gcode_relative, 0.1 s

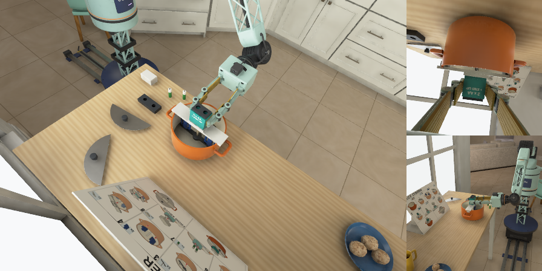R 996 -380 1007, 1 -99 -17, 100 1 0, 61. Base. Camera 1190 -725 1539, -23 45 -86, 78 61 12

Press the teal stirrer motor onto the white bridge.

G91 G1 X0.8 Y0.3 Z-1.2 A0.0 B0.0 C0.0 S51.7
